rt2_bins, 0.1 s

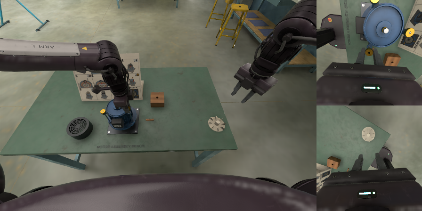R 439 -348 1081, 0 0 -100, -85 -53 0, 38. L 465 136 979, 0 -1 -100, 100 0 0, 24. Base. Camera 128 -3 1481, 57 -2 -82, -3 -100 0

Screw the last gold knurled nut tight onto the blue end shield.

0 128 128 128 128 128 128 168 128 128 124 128 128 128 220 128 128 128
